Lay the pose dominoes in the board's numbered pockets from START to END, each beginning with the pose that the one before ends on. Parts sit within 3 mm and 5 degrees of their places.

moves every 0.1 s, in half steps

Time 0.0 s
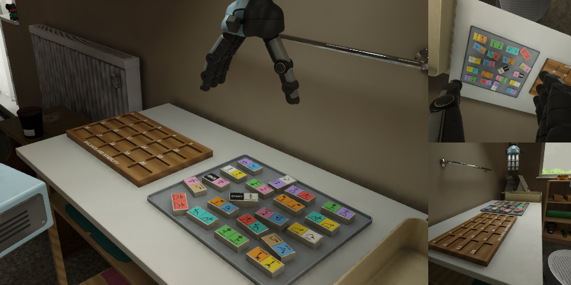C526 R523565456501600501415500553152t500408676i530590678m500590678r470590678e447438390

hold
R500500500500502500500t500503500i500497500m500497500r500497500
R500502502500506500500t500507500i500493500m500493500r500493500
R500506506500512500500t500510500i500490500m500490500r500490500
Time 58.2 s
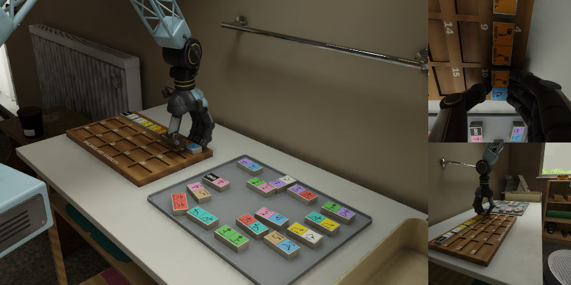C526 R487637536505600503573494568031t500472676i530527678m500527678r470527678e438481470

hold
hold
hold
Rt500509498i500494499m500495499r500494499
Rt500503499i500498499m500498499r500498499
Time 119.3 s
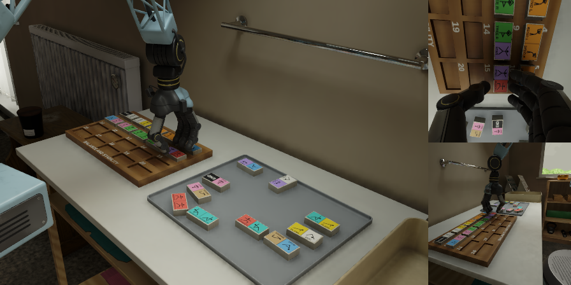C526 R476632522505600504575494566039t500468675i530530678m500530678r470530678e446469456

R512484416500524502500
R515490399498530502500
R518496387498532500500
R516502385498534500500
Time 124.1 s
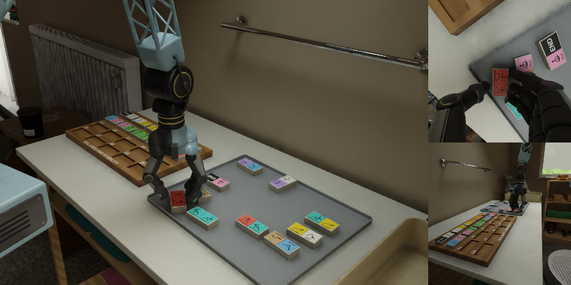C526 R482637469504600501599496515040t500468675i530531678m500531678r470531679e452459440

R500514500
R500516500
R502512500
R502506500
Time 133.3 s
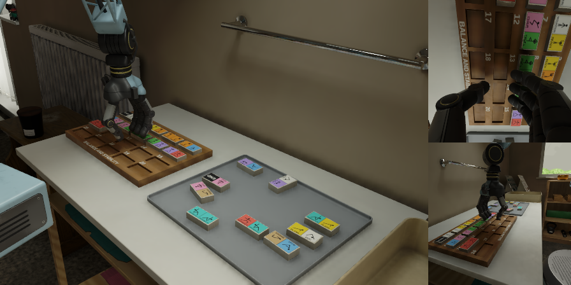C526 R443629537504600503573495568040t500467675i530531678m500530678r470531678e425469465

R587500404
R587500404e560474451
R587498404
R587500402
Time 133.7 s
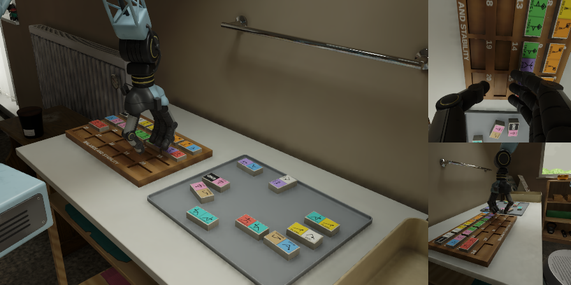C526 R461629516504600503573495569040t500467675i530531678m500530678r470531678e438463454

R587498404
R587500404
R587500404
R585500404
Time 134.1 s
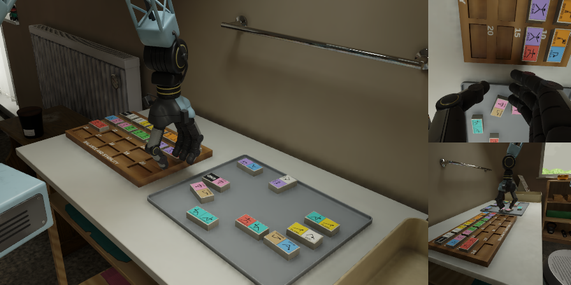C526 R480629495504600503573495569040t500467675i530531678m500530678r470531678e450460443

R587498404
R587500404
R587500404
R587504404
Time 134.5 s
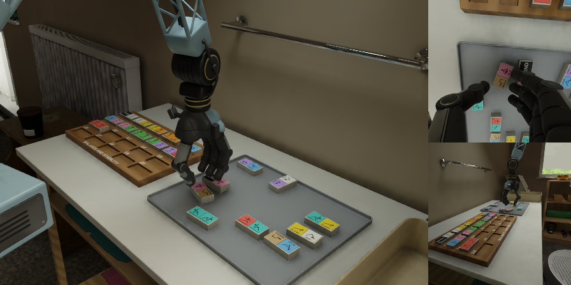C526 R499629474504600503573495569040t500467675i530531678m500530678r470531678e462458430

R587508404
R587516404
R583518410500500500500
R572518421
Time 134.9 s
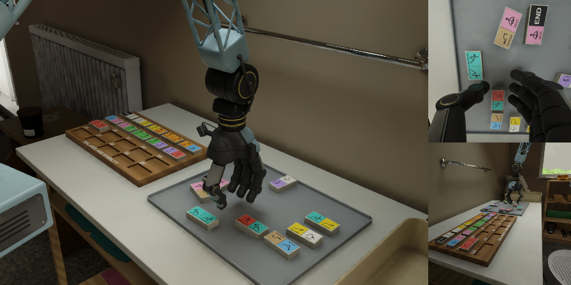C526 R517632454504600503573495569040t500467675i530531678m500530678r470531678e474461416

R557516437
R536514460
R521512477
R508506490
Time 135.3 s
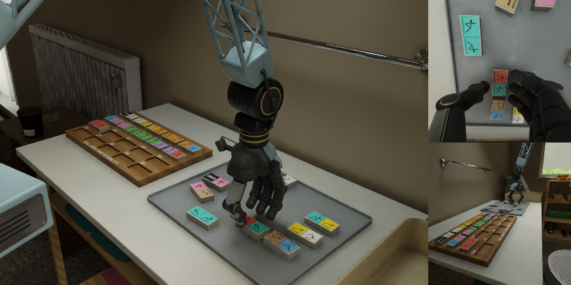C526 R526635444504600503573496569040t500467675i530531678m500530678r470531678e481464410

R502502496
hold
R500500500
hold
hold
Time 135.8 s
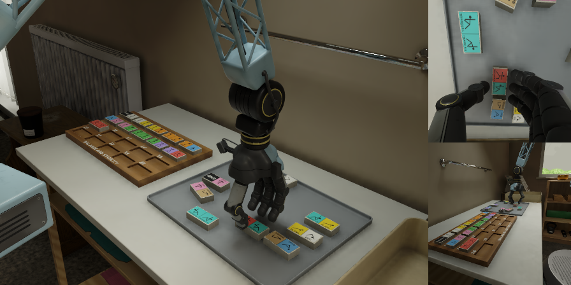C526 R527636443504600502573495569040t500467675i530531678m500530678r470531678e481464410

R500508500500502500500
R502518500
R502522500500502500500
R500522500
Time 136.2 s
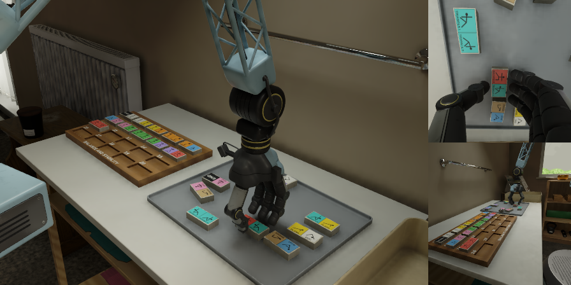C526 R527639443504600502573496568040t500467675i530531678m500530678r470531678e483466411

R498514500
R500506502
R500502500
hold
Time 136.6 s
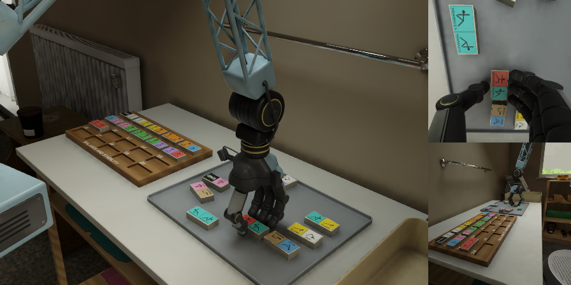C526 R527641443504600502574495568040t500467675i530531678m500530678r470531678e484467412

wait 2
Rt500503500i500496499m500496499r500497500
Rt500504500i500494499m500494499r500496500
Ri500495500m500495500
Rt500504500r500496500
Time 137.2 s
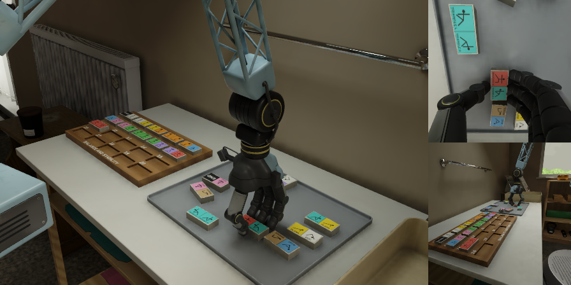C526 R527641443504600502574495568034t500469676i530526678m500526678r470527678e484467412

Rt500503499i500499500m500499500r500499500
Rt500510497i500496498m500495498r500496499
Rt500517494i500492497m500492497r500493498
Rt500518494i500491497m500491497r500492497
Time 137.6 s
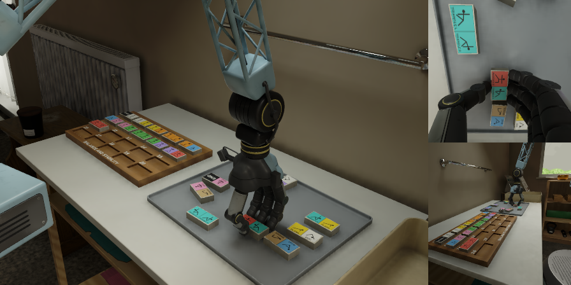C526 R527641443504600502574495568031t500472675i530525677m500526678r470527678e484467412

R500490500t500518494i500491497m500490497r500490497
R500472500e489482483
R496458504
R492456508
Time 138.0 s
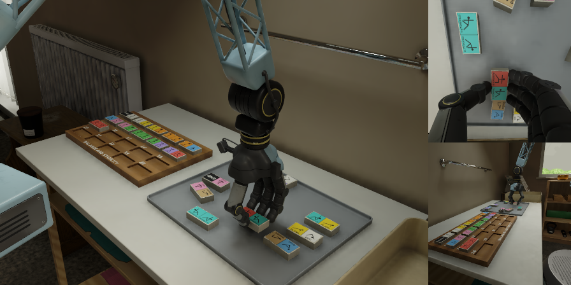C526 R526635444504600503574495568031t500472675i530525677m500526678r470526677e481464410

R477464525
R458470548500500498500
R439478569
R426484582500500498500
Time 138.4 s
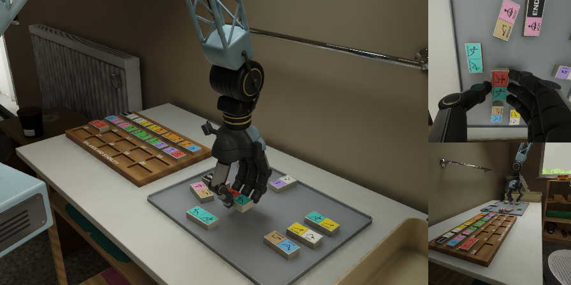C526 R516629455505600503574494568031t500472675i530525677m500526678r470526677e473459415

R420492588500500496500
R417496592
R413500592500500498500
R415502590502500498500
